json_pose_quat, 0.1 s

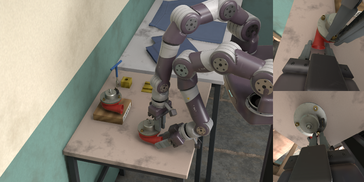R 409 -32 81, 0 0 -100, -73 -68 0, 13. L 407 3 27, 74 -29 -61, -38 -93 -1, 46. Base. Camera 506 1338 1269, 0 -81 -59, -100 2 -3
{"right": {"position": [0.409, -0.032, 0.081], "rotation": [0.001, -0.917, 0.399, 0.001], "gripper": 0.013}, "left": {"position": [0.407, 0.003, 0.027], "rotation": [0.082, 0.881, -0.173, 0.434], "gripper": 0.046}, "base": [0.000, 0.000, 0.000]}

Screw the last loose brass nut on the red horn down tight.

{"right": {"position": [0.406, -0.037, 0.080], "rotation": [0.004, -0.990, 0.139, -0.002]}, "left": {"rotation": [0.082, 0.881, -0.172, 0.432], "gripper": 0.038}}
